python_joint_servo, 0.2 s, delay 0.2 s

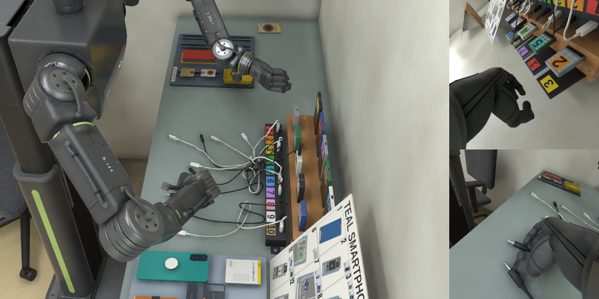R joints 56 47 -102 108 100 -43 -40, 270 -84 -2, -40 -2 -91, -4 100 -1, 8, tips 15 25 90, 15 54 91, 5 36 62, -8 34 55, -18 33 50. L joints 67 64 -104 118 -48 -40 36, 553 207 190, 96 23 -14, -23 97 0, 6, tips 14 -26 90, 15 -53 92, 5 -37 62, -9 -34 55, -18 -32 50. Torso joints 792. Base. Camera 492 -991 1109, -7 70 -71, 99 11 0
right.servo_j([0.972, 0.814, -1.788, 1.890, 1.738, -0.758, -0.705])
right.gripper.move(0.008)
right.move_thumb(0.015, 0.025, 0.090)
right.move_index(0.015, 0.054, 0.091)
right.move_middle(0.005, 0.036, 0.062)
right.move_ring(-0.008, 0.034, 0.055)
right.move_little(-0.018, 0.033, 0.050)
left.servo_j([1.171, 1.125, -1.814, 2.062, -0.839, -0.695, 0.631])
left.gripper.move(0.006)
left.move_thumb(0.014, -0.026, 0.090)
left.move_index(0.015, -0.053, 0.092)
left.move_middle(0.005, -0.037, 0.062)
left.move_ring(-0.009, -0.034, 0.055)
left.move_little(-0.018, -0.032, 0.050)
torso.move(0.792)
base.move(0.000, 0.000, 0.000)

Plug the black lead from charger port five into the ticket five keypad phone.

right.servo_j([0.969, 0.811, -1.788, 1.884, 1.738, -0.757, -0.710])
right.gripper.move(0.002)
right.move_thumb(0.014, 0.029, 0.090)
right.move_index(0.015, 0.050, 0.092)
right.move_ring(-0.009, 0.034, 0.054)
left.servo_j([1.170, 1.124, -1.814, 2.061, -0.839, -0.694, 0.632])
left.move_index(0.015, -0.053, 0.091)
left.move_little(-0.018, -0.033, 0.049)
